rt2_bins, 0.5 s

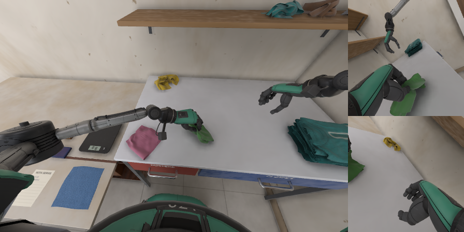R 500 -354 996, 1 1 -100, 90 43 1, 40, tips 15 20 124, 21 74 125, 4 74 125, -13 75 122, -27 77 109. L 418 -60 900, 8 -43 -90, -20 88 -44, 0, tips 15 -44 122, 17 -58 126, 3 -54 125, -12 -49 122, -28 -51 109. Base. Head 6 46. Camera 110 8 1352, 64 7 -76, 10 -99 -1

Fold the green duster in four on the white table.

0 128 128 128 128 128 128 149 128 128 128 128 128 128 128 128 128 128 128 128 128 128 128 100 168 96 127 128 128 255 128 128 128 128 128 128 128 128 128 128 128 128 128 128 128 128 128 128 128 128
